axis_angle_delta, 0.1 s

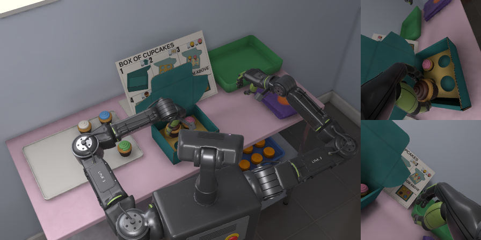R 503 -386 207, 40 13 -91, 87 27 42, 22, tips 15 28 125, 24 65 125, 6 65 126, -10 40 66, -21 39 59. L 468 -72 146, 16 18 -97, -62 78 5, 50, tips 14 -13 125, 23 -78 126, 6 -77 125, -10 -41 62, -21 -40 56. Base. Camera -599 313 1422, 63 -24 -74, -37 -93 -1

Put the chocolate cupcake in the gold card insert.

right position: 0.0 0.0 0.0; gripper: 2.2; thumb: 0.0 0.0 0.0; index: 0.0 0.0 -0.1; ring: 0.0 0.0 0.0; little: 0.0 0.0 0.0
left position: -0.4 -2.6 -0.5; rotation: -0.78 -0.62 -0.08 0.4; gripper: 3.5; thumb: 0.0 -0.5 0.0; index: 0.0 0.1 0.0; middle: 0.0 0.2 0.0; ring: 0.0 0.0 0.0; little: 0.0 0.0 0.0
